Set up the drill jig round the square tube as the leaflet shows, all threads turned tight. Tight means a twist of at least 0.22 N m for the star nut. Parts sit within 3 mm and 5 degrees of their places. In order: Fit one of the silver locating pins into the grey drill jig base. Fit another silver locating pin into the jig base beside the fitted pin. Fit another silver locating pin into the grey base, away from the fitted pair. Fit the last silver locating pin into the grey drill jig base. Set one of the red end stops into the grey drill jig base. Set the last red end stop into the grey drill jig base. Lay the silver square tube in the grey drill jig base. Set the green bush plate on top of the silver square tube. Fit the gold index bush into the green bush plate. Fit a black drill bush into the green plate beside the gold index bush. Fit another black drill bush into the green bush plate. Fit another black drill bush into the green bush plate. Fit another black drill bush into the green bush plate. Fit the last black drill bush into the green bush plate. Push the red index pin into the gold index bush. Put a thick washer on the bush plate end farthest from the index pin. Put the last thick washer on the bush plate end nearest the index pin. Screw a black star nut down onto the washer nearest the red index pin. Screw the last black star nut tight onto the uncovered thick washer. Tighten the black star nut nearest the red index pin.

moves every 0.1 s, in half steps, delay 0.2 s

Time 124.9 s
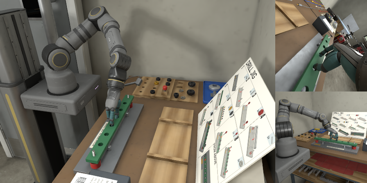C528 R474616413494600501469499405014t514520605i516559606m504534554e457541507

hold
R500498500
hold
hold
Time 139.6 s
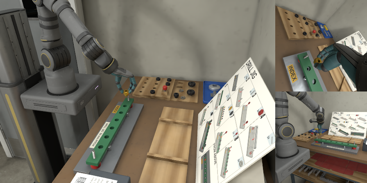C528 R484603444501600500598499521017t513524604i520553605m506554605e412511478

hold
Ri500497499
Rm500494498
hold
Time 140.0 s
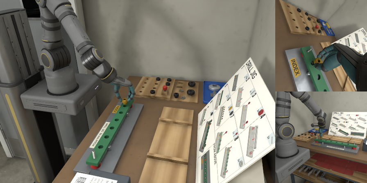C528 R483611443500600500598500521017t513524604i520553605m505554605e416512474

hold
hold
hold
R503500500
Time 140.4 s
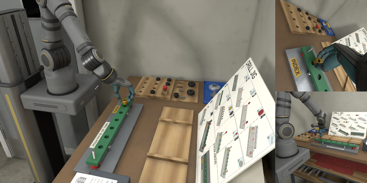C528 R483611443500600500598500521017t513524604i520554605m505554605e416512474

hold
hold
R503498500
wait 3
R498502499500500497500
R498506499499500494500
R498514499
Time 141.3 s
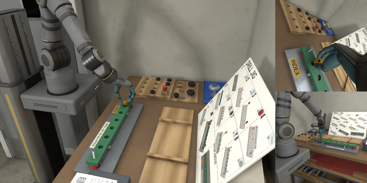C528 R484611443500600500598500522017t513524604i520554605m505554605e416512474

R498522499
R500526500
R500524500
R500518500t501511497i499496499m500493497
